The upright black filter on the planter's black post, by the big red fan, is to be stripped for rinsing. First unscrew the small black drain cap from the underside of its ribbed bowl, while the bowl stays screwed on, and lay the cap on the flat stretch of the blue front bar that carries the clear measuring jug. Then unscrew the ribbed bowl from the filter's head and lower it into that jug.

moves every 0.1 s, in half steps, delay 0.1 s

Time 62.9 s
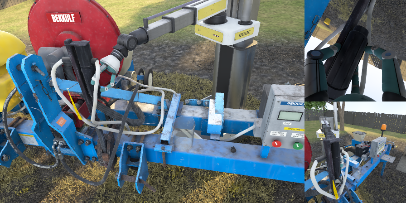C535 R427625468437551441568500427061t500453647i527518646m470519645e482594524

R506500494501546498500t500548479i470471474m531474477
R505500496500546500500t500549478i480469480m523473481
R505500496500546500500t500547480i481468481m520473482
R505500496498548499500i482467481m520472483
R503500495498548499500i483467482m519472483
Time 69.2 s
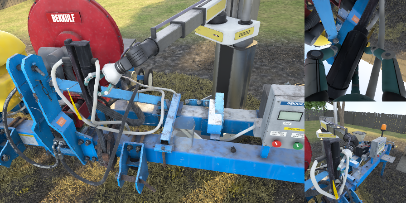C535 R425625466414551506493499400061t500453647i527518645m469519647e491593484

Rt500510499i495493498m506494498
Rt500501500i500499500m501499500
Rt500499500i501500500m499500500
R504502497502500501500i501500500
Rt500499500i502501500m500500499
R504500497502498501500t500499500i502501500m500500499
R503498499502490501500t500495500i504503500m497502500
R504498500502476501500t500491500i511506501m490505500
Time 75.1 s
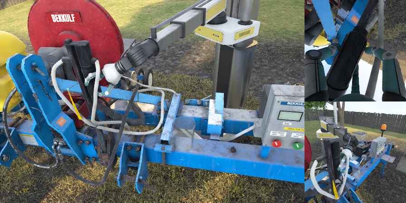C535 R425625466415552502498500400068t500449647i529520645m467520646e491593488

R506498510500448500500t500491500i517508501m479511500
R504500514500440500500t500495500i512506501m487507500
R502498513499438502500t500499500m497502500
R500498513499440502500t500501500i503501500m503498500
R498498512499444502500t500502500
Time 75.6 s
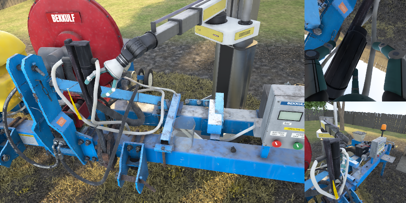C535 R427625467422552466540500409102t500439647i548528647m447531646e490593509

R499498511499448502500t500503500
R499500511500450500500t500503500
R497500510500450500500
R496500507500454500500
R497498505500460500500
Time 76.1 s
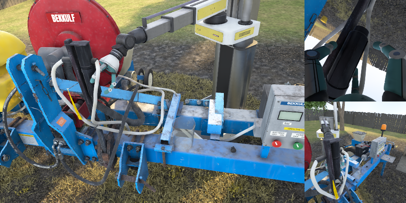C535 R427625469446552434577500437098t500443647i549528647m451528646e478593528

R499498502499474502500
hold
hold
hold
hold
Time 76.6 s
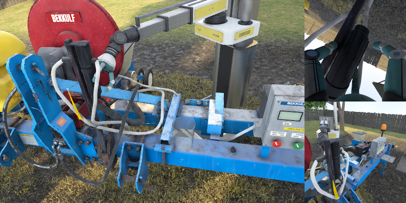C535 R427625470459551424588500453098t500443647i549528647m451528646e470593534

hold
Rt500502500i497498500m503498500
Rt500506500i494496500m506496500
R500500500498502499500t500509500i491495500m509495500
Rt500511500i490494500m510494500
R501502498500502500500t500509500i490494500m511494500
Rt500509500i490494500m510494500
R502500496500502500500t500511500i496498500m504498500
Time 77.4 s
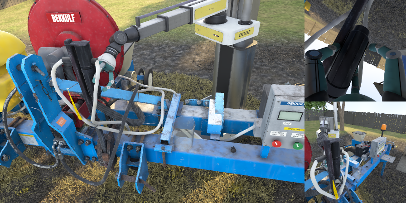C535 R427625470458552425587500451073t500452647i537521647m463521646e471593533

R500500496500506500500t500512500i496498500m499501500
R501502494500516500500t500503499i496498499m505497499
R505502491500528500500t500506498i489493497m513491497
R507502488500538500500t500511497i482489494m520486494
R504502488498544499500t500515497
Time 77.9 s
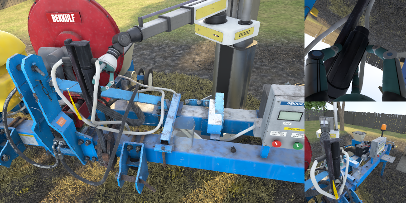C535 R427625470450552431581500441065t500454647i531519646m466521646e476593530

R504502488498548499500t500519496i487491496
R504502488500552500500t500520496i491490497m511489496
R502502488501554498500t500518496i493490497m510488496
R500502487499560497500i494489497m510487496
R499502486499564497500
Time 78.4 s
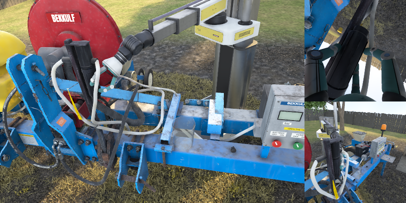C535 R427625468425552459549501413057t500454647i524518645m472519645e488594513

R498502487498564499500t500518497i496487497m510487496
R497500489498558499500
R497502492498550499500m509486496
R498502495499534497500
R502502496499518497500i497487497m508486496
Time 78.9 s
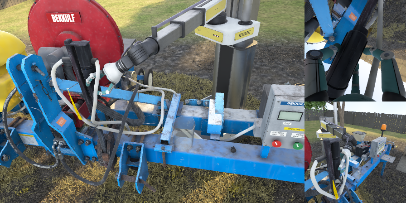C535 R425625466414551503496500400057t500453647i524517645m472518646e491594485

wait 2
R503502499t500514498i496494498m507492497
R503502499503502499500t500505499i499497499m502496499
R503502499503500499500t500499500i501500500m499500500
hold
R504502497501498498500t500499500i501500500m499500500
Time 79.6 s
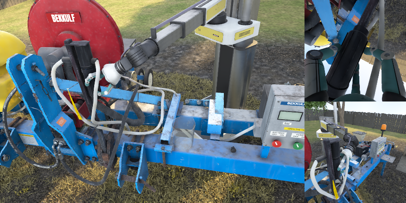C535 R425625466414551505493500400059t500452646i525518645m472520646e491593485

R504502497500496500500t500499500i502500500m499500500
R504500500502484501500t500497500i503502500m497501500
R504500505502468501500t500493500i509504501m491503500
R504500509500452500500t500489500i515507501m484507500
R502500513500444500500t500487500i519509501m484507500
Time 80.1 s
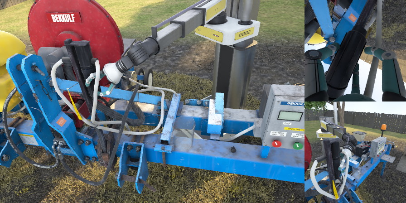C535 R426625466415552495506500400067t500448647i528519645m468521646e492593491

R502500513500438500500t500492500i516507501m488506500
R502498513499438502500t500497500
R500498513499442502500t500502500i505502500
R498498512499446502500t500503500
R497500510500450500500t500503500m499500500
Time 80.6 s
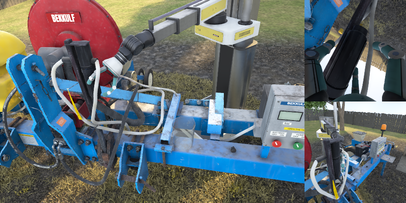C535 R427625468429552453555500416100t500437647i548528647m452528646e487593516

R497500510500450500500t500503500
R498500508500452500500t500503500
R499498506499458502500t500503500
R498498504499468502500
hold
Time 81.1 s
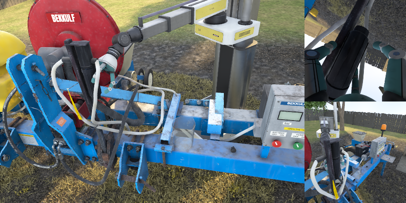C535 R427625470454552428585500447098t500442647i549528647m451528646e473593532

hold
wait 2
R500500500
Rt500501500i499499500m502499500
Rt500505500i496497500m505497500
Rt500508500i493496500m508496500
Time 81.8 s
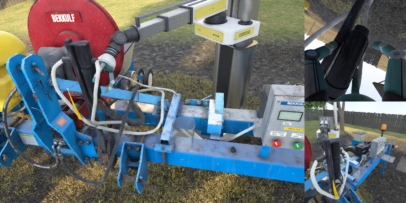C535 R427625470459552425588500453096t500443647i549528647m452528646e470593533

Rt500511500i491495500m509495500
R501500498500502500500t500510500i490494500m510494500
Rt500510500i490494500m510494500
R502500496500502500500t500510500i491495500m509495500
R500500496500502500500t500512500i495498500m499500500
